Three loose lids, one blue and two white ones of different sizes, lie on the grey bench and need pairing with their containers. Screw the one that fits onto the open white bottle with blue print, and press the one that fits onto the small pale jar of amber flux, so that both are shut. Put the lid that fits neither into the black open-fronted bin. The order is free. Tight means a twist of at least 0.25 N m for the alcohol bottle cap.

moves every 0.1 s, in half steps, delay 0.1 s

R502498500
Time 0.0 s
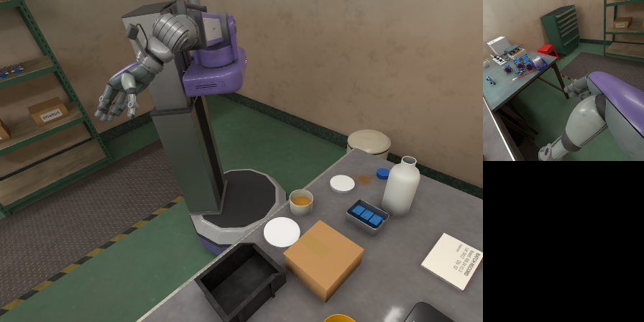C538 R415567393476563426410514541093t515490622i521603619m504605623r487605619l472601598e455540445

Rt500498500i500502499
Rt500491498i500510495m500506497r500503499
Rt499482493i500518489m500513492r500506497l499506496
Rt499478487i500522484m500520487r500519488l499511492
Rt501481485i500518485m500519485r500521485l498517485
Rt499490490m500511490r500517486l498516484
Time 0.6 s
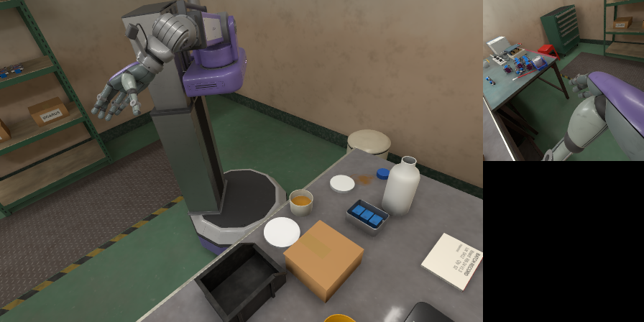C538 R415567393476563426410514541093t514470614i521624608m504621613r487617613l471609593e455540445

Rt501496495i500504494m500508492r500507493
Rt500499498r500505494
Rt501499498r500504496l499503496
R519514498506496501500l499502497
R546536494514490501500
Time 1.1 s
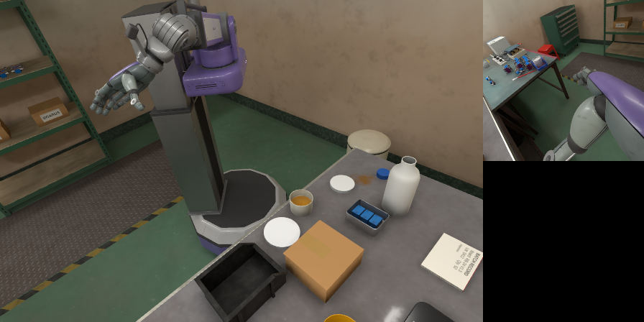C538 R415567393476563426410514541093t515463605i521630599m504632603r487632600l469623578e455540445

R575560489523486499500
R594574485527482498500
R603582483531480499500
R605584483533478499500
R607586482533478499500
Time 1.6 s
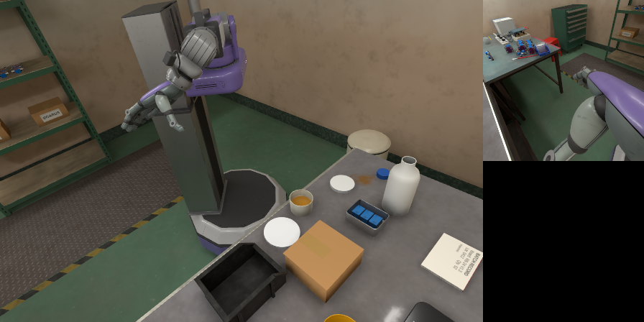C538 R435585390485577438405506530093t515463605i521630599m504632603r487633599l468624577e467548441

R605586481533478499500
R605584483533478499500
R605586481533478498500
R605586483533478498500
R605586481533478498500
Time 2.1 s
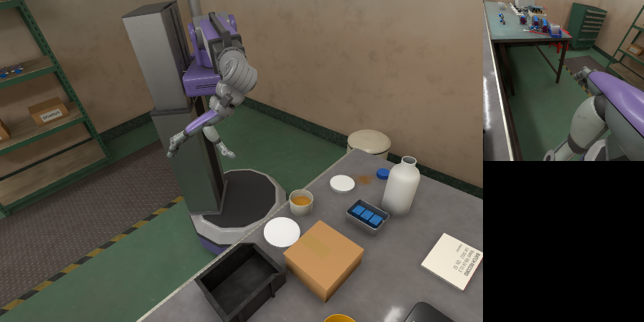C538 R461607386494591460401499513093t515463605i521630599m504632603r487633599l468624577e485561432

R605586481533478499500
R605586481531480499500
R605586481531480497500
R603584483531480497500
R592574484529480499500
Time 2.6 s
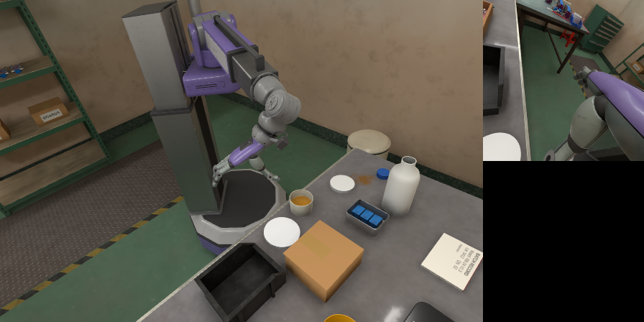C538 R485627383498598483400498497093t515463605i521630599m504632603r487633599l468624577e505576420

R577564487525484500500
R551540491515490497500
R521518497507496497500
hold
hold
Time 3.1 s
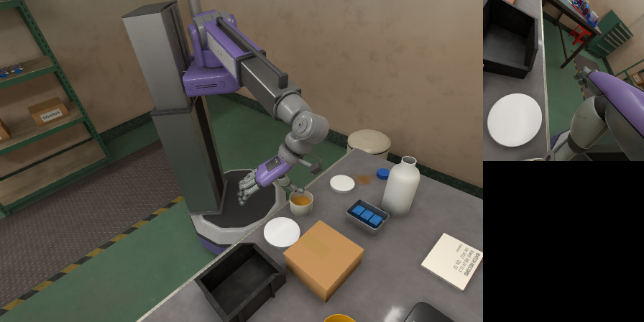C538 R501641381500600500401500486093t515463605i521630599m504632603r487633599l468624577e518586411

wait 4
R500496502
hold
hold
hold
R507520479512502501500t500502501i500498502m500498502r500498502l501498503
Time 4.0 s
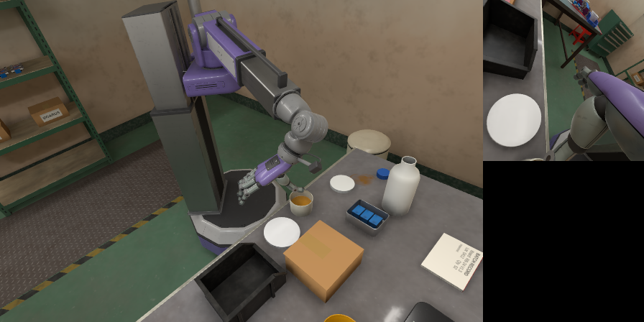C538 R501640381500600500401500486093t515463605i521630599m504632603r487633599l468624577e518586411

R514544458522506501500t500505503i500495505m500494505r500494505l502496506
R520564441530510503500t500508506i500491508m500491508r500491508l502493509
R517568442528510502500t500509508i500490509m500490509r500489509l503492509
R511564460520506501500t500512509i500489509m500489509r500489509l502491509
R505556481510504500500t500510508i500499501m500500499r500495504l501496504
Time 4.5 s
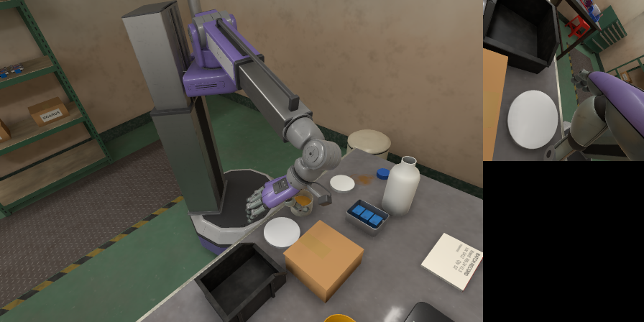C538 R504651372499598517400500491093t515470611i521622607m504624611r487624607l470617585e523595392

R500542498t501511506i500494503m500497501r500495504l500496504
R500530502500500500500t500497499i500497502m500498502r500499501l500501500
R501516502t500498498i500495504m500496504r500497502l500498502
Rm500496503
Rt500501499m500497502
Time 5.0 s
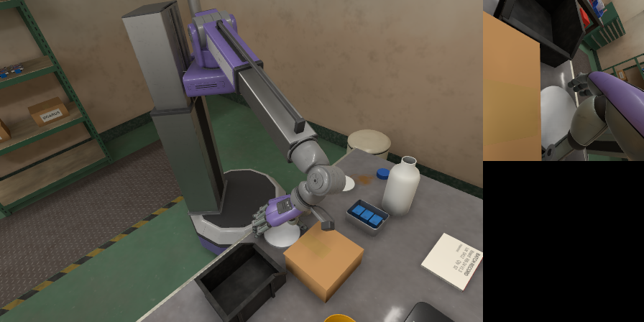C538 R504661369499597522400501493093t515480618i521615612m504618615r487617613l471612590e523605386

R500498502t500503501i500498501m500499501
Rt500512504i500493502m500495501
Rt500502501i500495503m500497502r500497502l500497502
Rt500502501i500496503m500495503r500495503l500495503
Rt500500501l500495503
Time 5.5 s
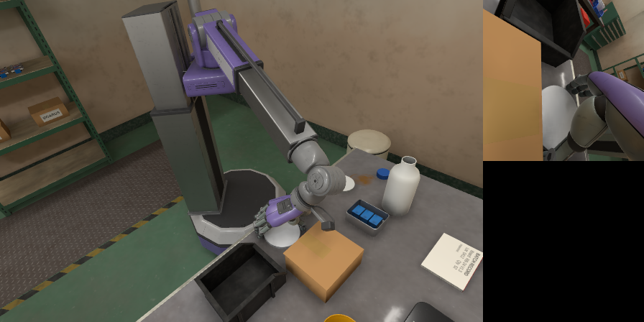C538 R505661369499597522400501493093t515484618i521608616m504612618r488614614l471609593e524605386

Rt500502501i500496502m500496502r500495503l500495504
Rt500503502i500494503m500496503r500496503l500496504
R500502502t500504502m500496503r500496503l500496503
Rt500505502i500495502m500496502r500494502l500496503
Rt500507502i500495501m500494501r500493501
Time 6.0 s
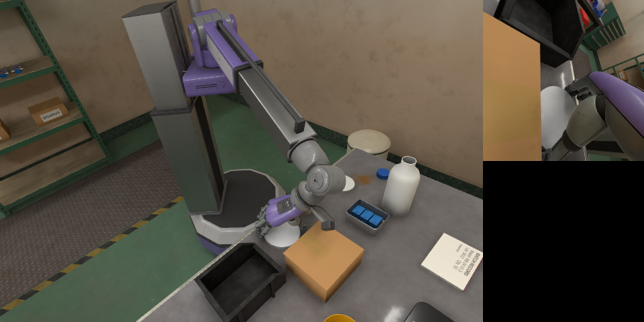C538 R505661369499598522400501493093t515484620i521604619m504608622r488607619l471602598e523605386

Ri500496501m500493500
Rt500508502m500493501r500496499l500498501
Ri500499501m500497501r500496500l501497502
R500504502t501501500i500504499m500495501r500496500
Rm500493501r500495500l501500500
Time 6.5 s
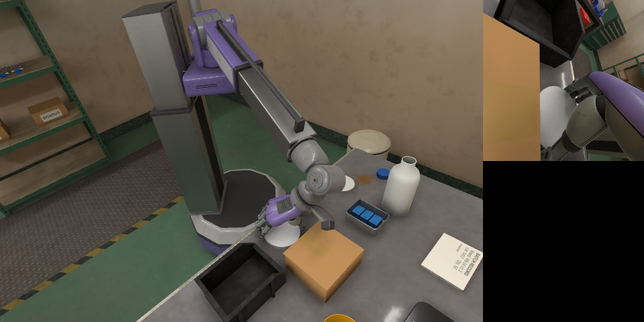C538 R505661369500598522400501493093t514487621i521602619m504604622r488599620l472598600e523604386

R500504502m500494500r500496500l500499501
Rm500494500r500496500l500497502
R501502502m501493501r500496500
Rm501493501r500496500l500496502
Rr500496500l500496502
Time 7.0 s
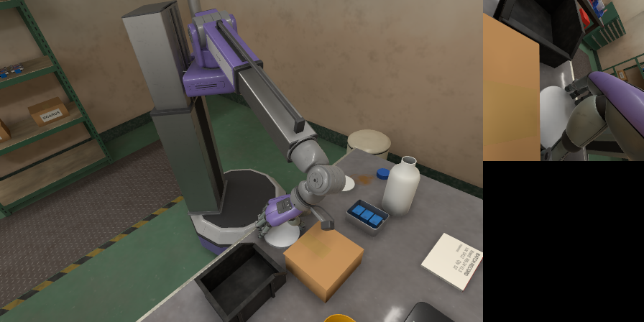C538 R504661369499597522400501493093t514486620i521605618m504601622r488592620l472594602e523604386

R501504502r500496500l500496502
Rr500496500l500496502
Rt501506502i500496502m500497501r500506500l500504498
Rt501515503i500492503m500495501
Rt501524504i500488504m500492501
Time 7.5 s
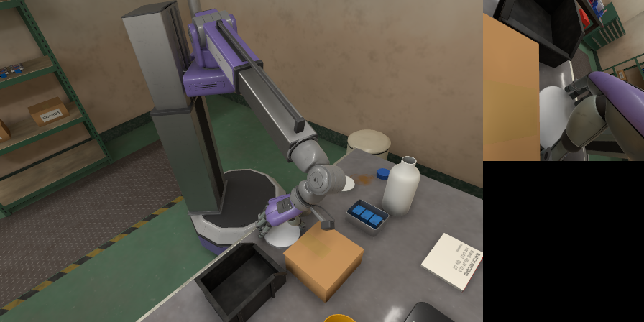C538 R505661369499598522400501493093t515487621i521603619m504600623r488592620l472592603e523604386

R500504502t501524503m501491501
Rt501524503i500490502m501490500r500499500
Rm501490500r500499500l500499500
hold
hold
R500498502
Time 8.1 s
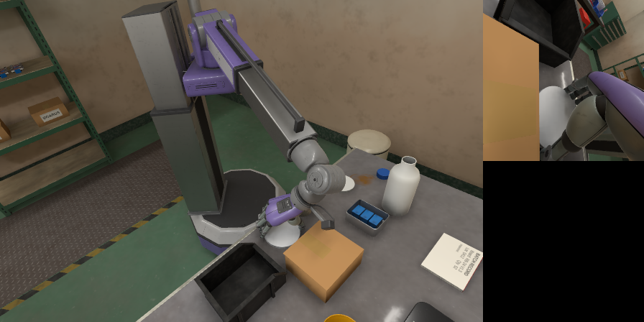C538 R505660369500598522400501493093t514489621i521601620m504599623r488595620l472594602e523604386

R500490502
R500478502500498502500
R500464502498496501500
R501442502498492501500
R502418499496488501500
